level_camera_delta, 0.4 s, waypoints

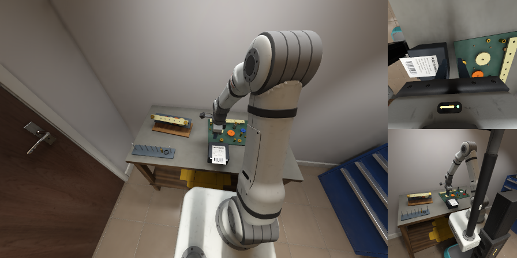R 127 625 465, -1 100 -1, 12 1 99, 25. Base. Head 8 51. Camera 746, 0 77 63, 100 0 0

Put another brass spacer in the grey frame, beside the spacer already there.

R636523524500501499500 B500500500 E500500
